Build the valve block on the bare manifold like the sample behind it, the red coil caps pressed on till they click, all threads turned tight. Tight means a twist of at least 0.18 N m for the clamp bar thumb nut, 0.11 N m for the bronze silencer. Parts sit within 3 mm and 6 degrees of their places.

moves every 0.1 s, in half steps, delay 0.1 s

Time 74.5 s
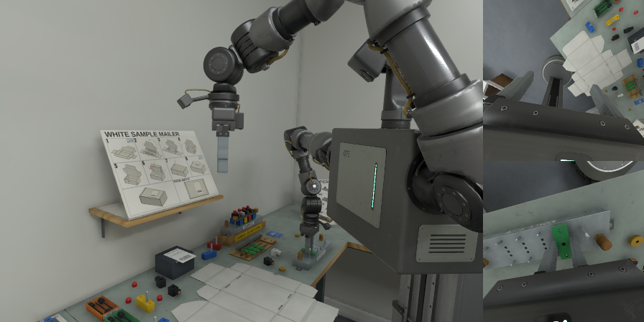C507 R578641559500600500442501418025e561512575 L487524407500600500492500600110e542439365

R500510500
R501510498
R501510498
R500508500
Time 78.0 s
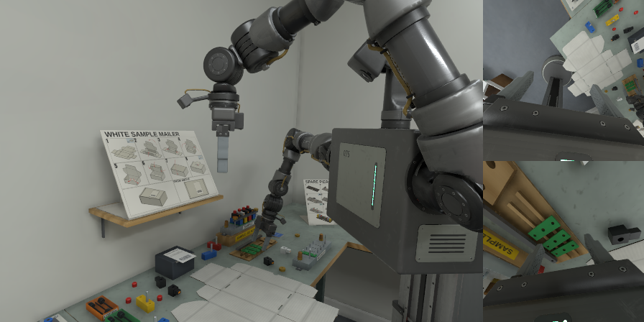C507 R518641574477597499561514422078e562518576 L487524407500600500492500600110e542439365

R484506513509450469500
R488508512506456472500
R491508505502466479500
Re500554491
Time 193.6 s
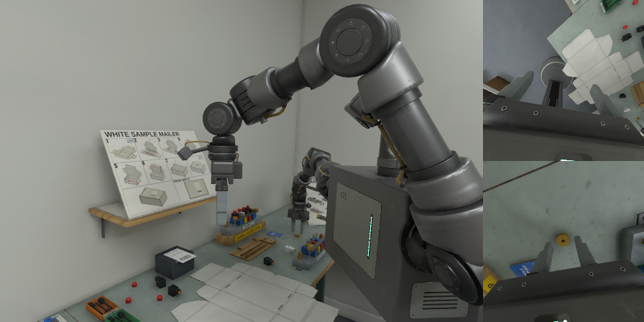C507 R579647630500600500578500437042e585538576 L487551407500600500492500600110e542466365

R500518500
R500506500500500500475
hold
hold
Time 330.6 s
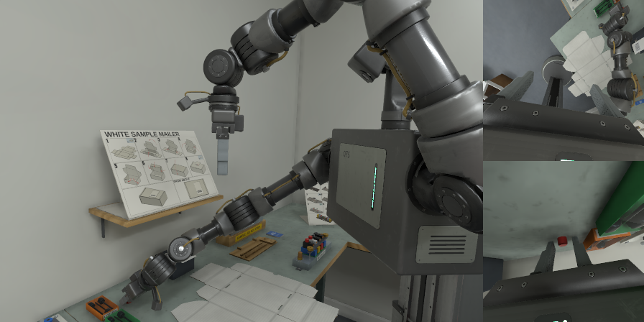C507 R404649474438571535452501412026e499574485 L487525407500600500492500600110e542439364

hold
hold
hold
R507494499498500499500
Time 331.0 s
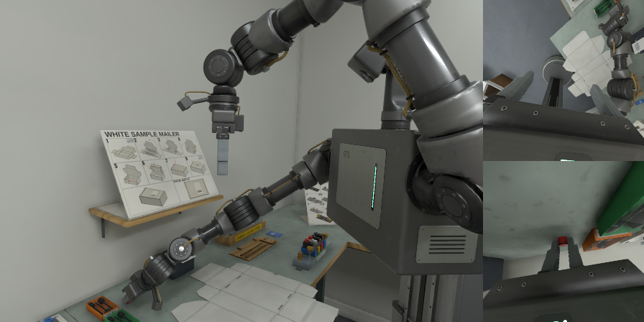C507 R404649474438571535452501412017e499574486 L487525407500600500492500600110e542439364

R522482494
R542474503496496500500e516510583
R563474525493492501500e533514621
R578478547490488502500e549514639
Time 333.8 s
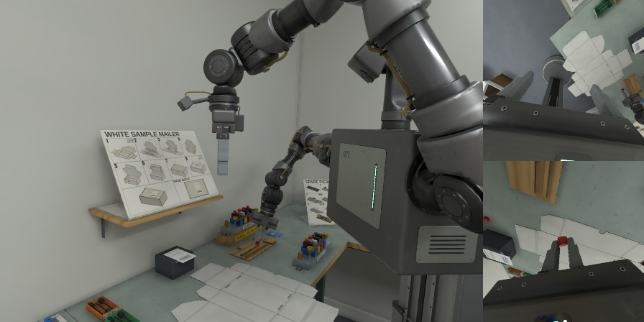C507 R522625544478595480597524506017e573511577 L487525407500600500492500600110e542439364

R593490558508416486500
R595490558500420485500
R593490558495426482500
R595490557491434481500
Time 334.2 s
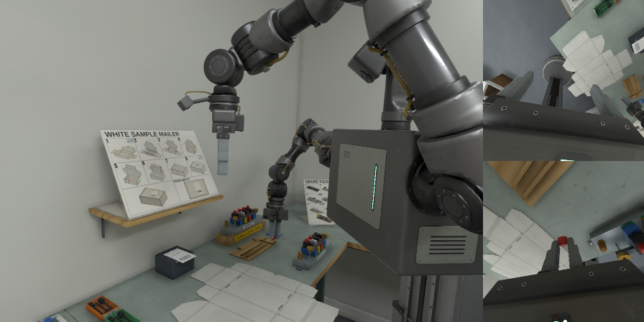C507 R542623556502597475580514559017e576503576 L487525407500600500492500600110e542439364

R594490556487444479500
R596490555485456474500
R596490555483470469500
R597490553483482464500
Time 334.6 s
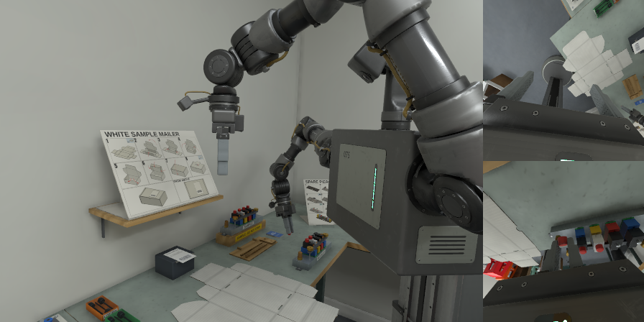C507 R562621567528591469559510580017e573503575 L487525407500600500492500600110e542439364

R599490554483492458500
R594492549488498458500
R586496542489500460500
R571504527491498470500
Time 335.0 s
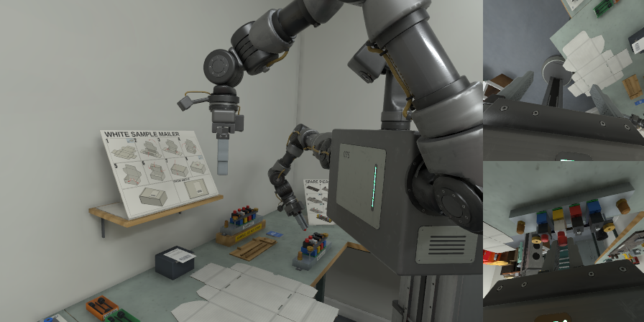C507 R581619577552576461558502581017e567514576 L487525407500600500492500600110e542439364

R553518503496498483500
R533522490
R515512491501500498500
hold
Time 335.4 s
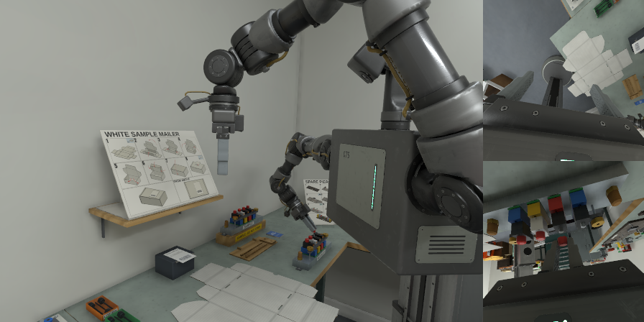C507 R589622577558570459558499582017e567520577 L487525407500600500492500600110e542439364

R498500499
hold
hold
R500502500499500502500
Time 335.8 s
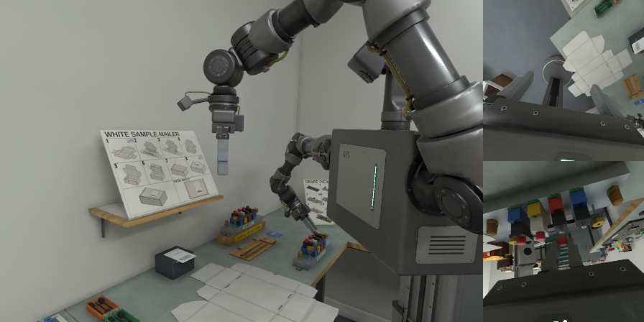C507 R589622577558570459558499582017e567520577 L487525407500600500492500600110e542439364

R502504501
R502506501
R500508500
R499510502502500501500
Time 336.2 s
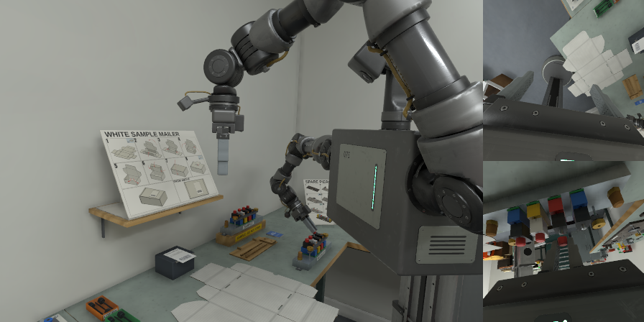C507 R589624578558571459558500582017e567521577 L487525407500600500492500600110e542439364

R499512502
R500512500
R499512497
R498514499
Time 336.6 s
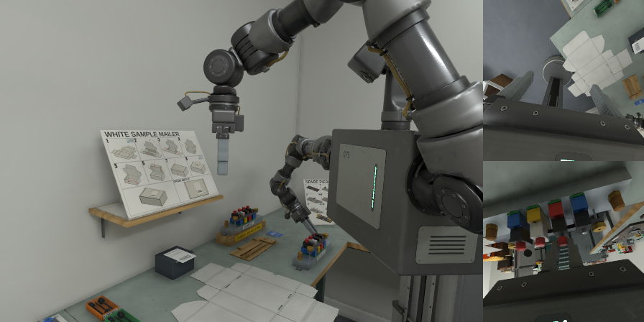C507 R589626578558571460558500582017e567523577 L487525407500600500492500600110e542439364

R500512500
R500508500
R500500500
hold
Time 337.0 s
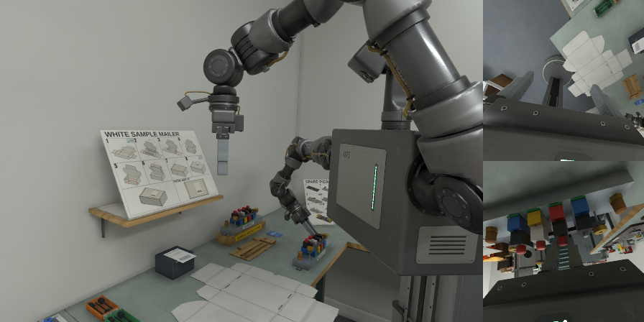C507 R589627578558571460558499582017e567524577 L487525407500600500492500600110e542439364

hold
hold
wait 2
R500500500500500500510
R500500500500500500508
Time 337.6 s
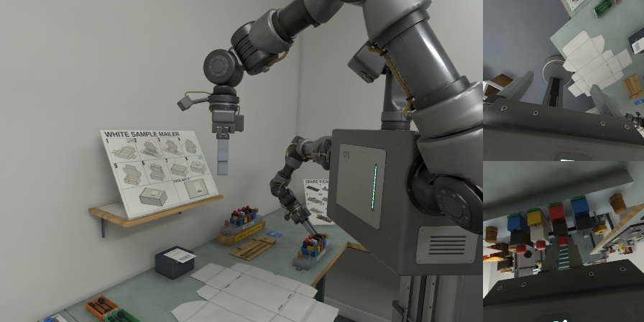C507 R589627578558571460558500582017e567524577 L487525407500600500492500600110e542439364

hold
hold
R500496500
R501484498
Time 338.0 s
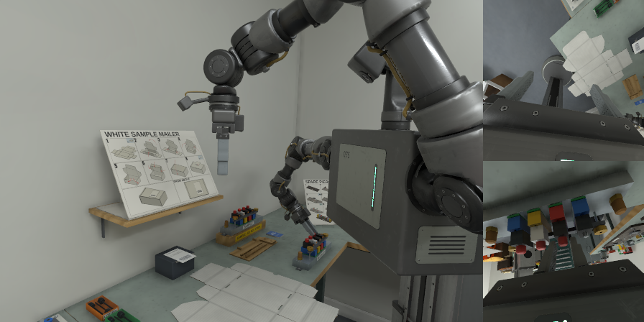C507 R589627578558571460558500582027e567524577 L487525407500600500492500600110e542439364

R500480500506500507500
R501486503516498524500e516414498
R499494502525498539500e529390493
R498498499533500549500
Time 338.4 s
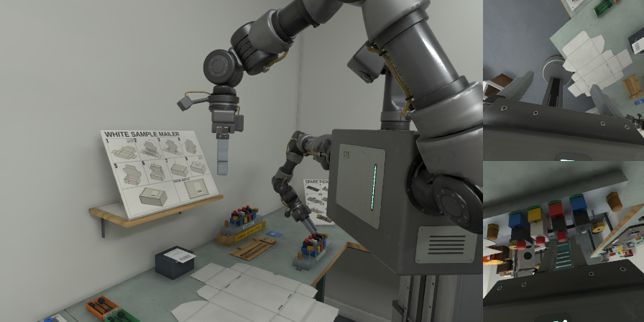C507 R589624578550579466557500583025e570509576 L487525407500600500492500600110e542439364

R496498498538502558500
R494500499539502561500
R493500501539502561482
R494498504530502546500
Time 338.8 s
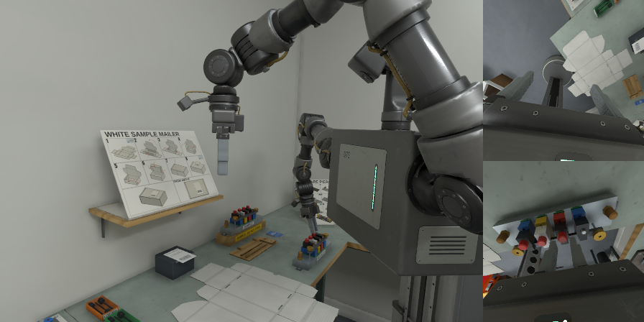C507 R588624578514598490557500582025e580493573 L487525407500600500492500600110e542439364

hold
hold
hold
R500506500
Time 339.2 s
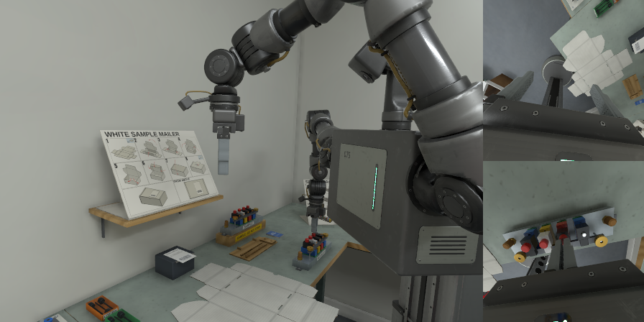C507 R588624578500600500558500582003e582492572 L487525407500600500492500600110e542439364

R501510498
R501514498
R500514500
R500514500
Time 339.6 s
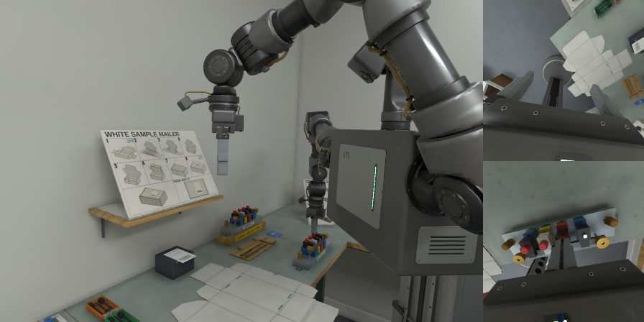C507 R588626578500600500558500582003e582494573 L487525407500600500492500600110e542439364

R499518502
R499522502
R499524502
hold
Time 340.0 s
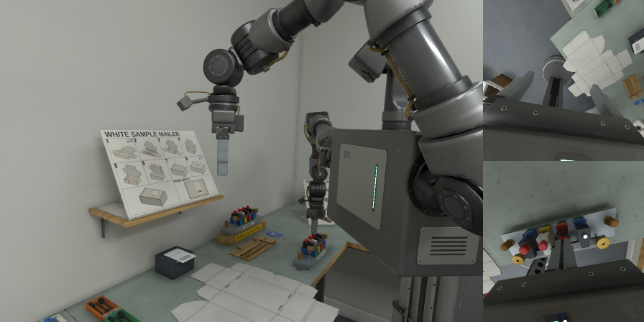C507 R588626578500600501558500582003e582494573 L487525406500600500492500600110e542439364

hold
R499520502
R499512502
R499504502
R499494502500500500522
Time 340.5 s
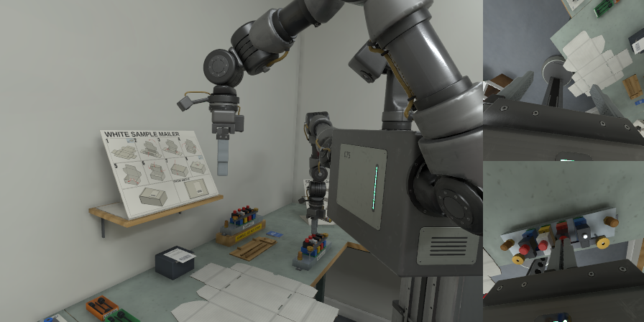C507 R588626578500600500558500582003e582494573 L487525407500600500492500600110e542440364

R499492502
hold
R500496496
hold
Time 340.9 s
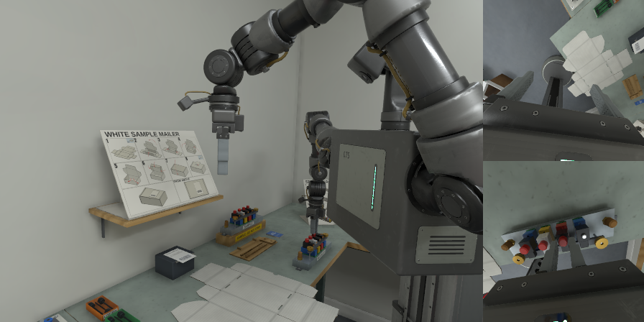C507 R588625579500600500558500582025e582493573 L487525407500600500492500600110e542439364

R500508500
R499518502
R500520500
R500514500500500500483
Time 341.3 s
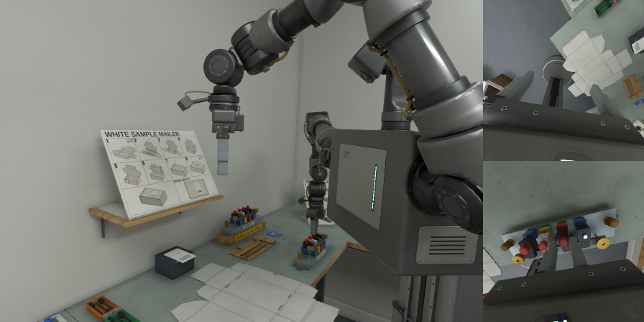C507 R588627578500600500558500582025e582495574 L487525407500600500492500600110e542439364

R500508500
hold
hold
hold
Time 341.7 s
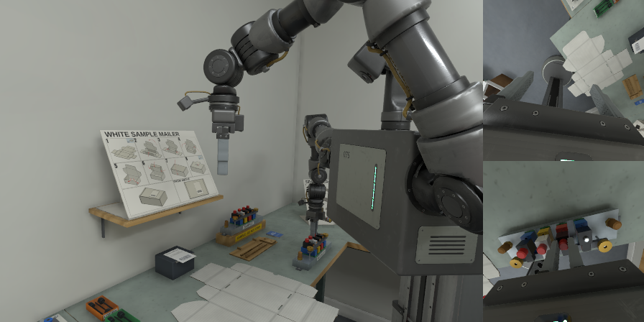C507 R588629579500600500558500582017e581496574 L487525407500600500492500600110e542439364

hold
R501498498
hold
R501496498
hold
hold
R501498498
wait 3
R501498498500500500510
R501498498500500500508
hold
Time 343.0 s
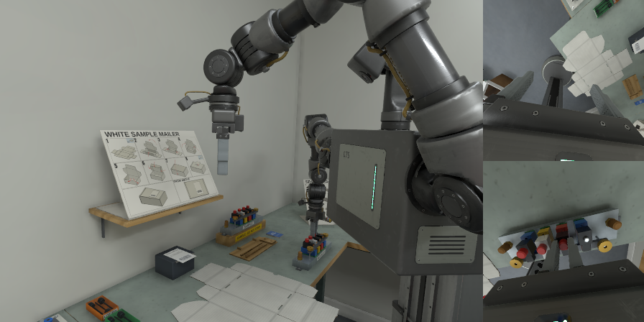C507 R588629579499600500558500582017e581496574 L487525407500600500492500600110e542439364

hold
R500492500
R500474500
R494460499500502500509
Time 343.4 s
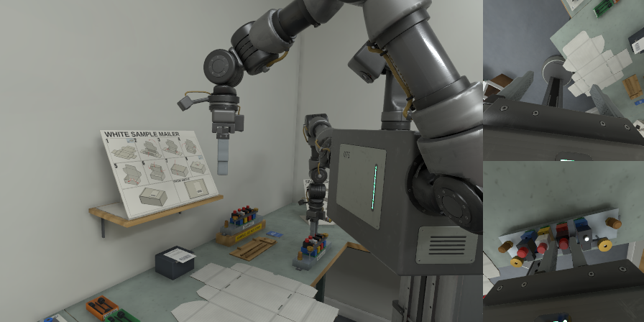C507 R588627578499600500558500582025e582494573 L487525407500600500492500600110e542439364

R476462496498508504500
R452476490495520507500
R420494487492532509500
R395510485488540512500
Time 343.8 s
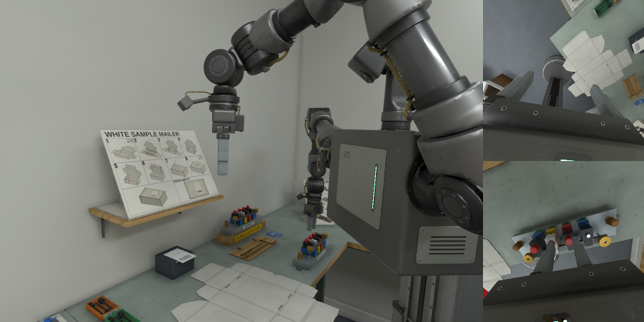C507 R581621577496600498566504575034e583489571 L487525407500600500492500600110e542439364

R383518482486546513500
R380520481484548513500
R377518482484548513500
R378518480482548512500
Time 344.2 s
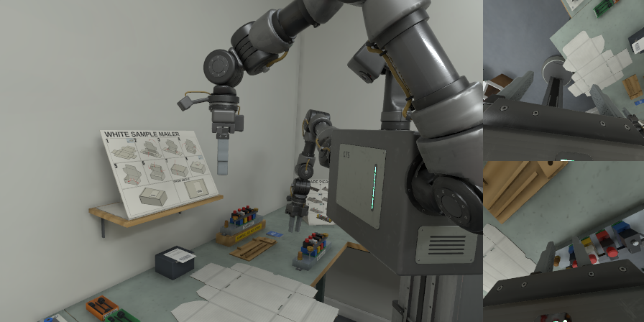C507 R556624574485598491586517549034e580495574 L487525407500600500492500600110e542439364

R380518481480548511500
R380518481481546509500
R379518482479546508500
R377518482477546508500
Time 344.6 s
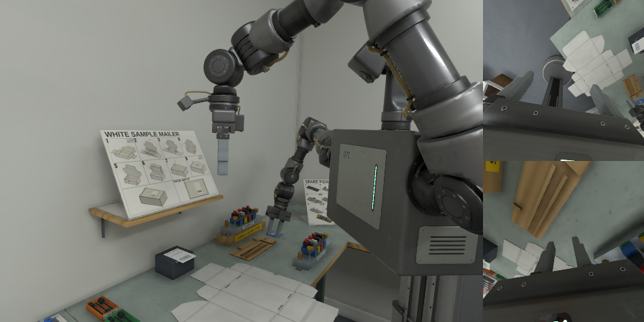C507 R531628570474595484595528514034e576507576 L487525407500600500492500600110e542439364

R378516480474546509500
R378516480473544508500
R380516481473544506500
R380518481472544503500
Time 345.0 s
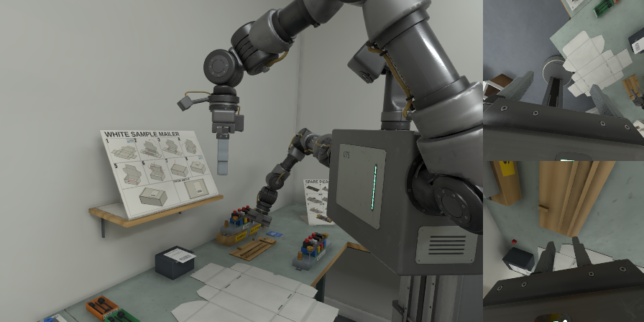C507 R505632566462590477592533477034e568521577 L487525407500600500492500600110e542439364

R380518481470542504500
R379516482468542504500
R379516482468540504500
R380516481467540501500
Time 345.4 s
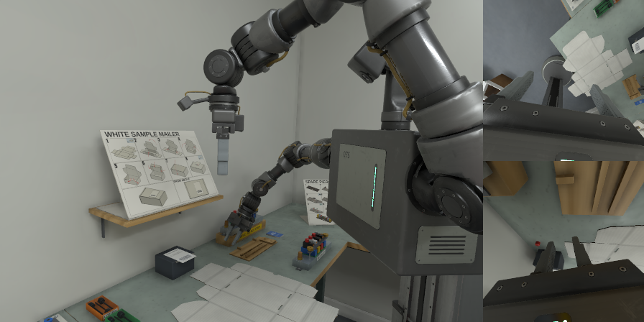C507 R479636563452583470579525444034e557536574 L487525407500600500492500600110e542439364

R380516481467538501500e430568465
R386516481467536501500
R398518484470532500500
R420524487474526500500
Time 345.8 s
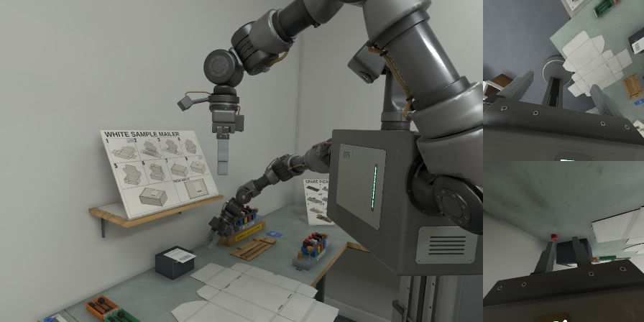C507 R455639559443574465560508421034e543551566 L487525407500600500492500600110e542440364

R449526493485516500500
R476524496493508501500
R492514499
hold
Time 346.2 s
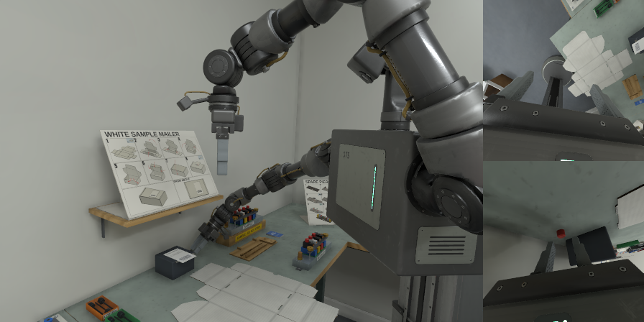C507 R445644558440571463552500414034e536558560 L487525407500600500492500600110e542440364

hold
hold
R493508497
R483518495501500498500
